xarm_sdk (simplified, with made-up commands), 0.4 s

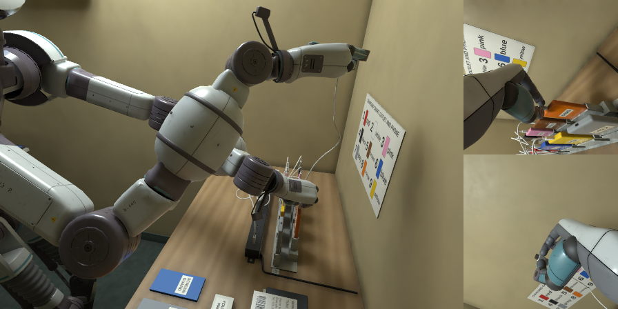R 937 -168 662, 70 72 -2, 72 -70 -1, 2, tips 25 42 134, 27 73 135, 9 56 79. L 904 -135 214, 30 57 -76, -95 24 -19, 0, tips 14 -46 153, 24 -69 156, 9 -56 78. Base. Camera 610 -799 718, 10 89 -44, 99 -10 2
right.set_servo_cartesian([936.9, -167.8, 661.6, -150.8, -89.0, 16.5])
right.set_gripper_position(16)
right.move_thumb(24.6, 41.9, 133.7)
right.move_index(26.8, 72.7, 135.3)
right.move_middle(8.9, 56.2, 79.0)
left.set_servo_cartesian([904.1, -134.9, 213.9, -165.9, 38.1, -95.2])
left.set_gripper_position(0)
left.move_thumb(13.7, -45.9, 152.9)
left.move_index(24.3, -69.5, 156.3)
left.move_middle(8.9, -56.3, 78.5)
base.move(0.0, 0.0, 0.0)

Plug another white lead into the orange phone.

right.set_servo_cartesian([937.0, -167.9, 660.7, -150.3, -89.0, 16.0])
right.set_gripper_position(0)
right.move_thumb(25.6, 50.8, 129.2)
right.move_index(28.2, 64.4, 130.6)
right.move_middle(8.9, 56.3, 79.0)
left.set_servo_cartesian([904.4, -134.7, 214.4, -165.9, 38.0, -95.1])
left.set_gripper_position(92)
left.move_thumb(20.8, -36.4, 152.9)
left.move_index(23.0, -81.1, 155.0)
left.move_middle(8.9, -56.1, 88.0)
base.move(0.0, 0.1, 0.0)
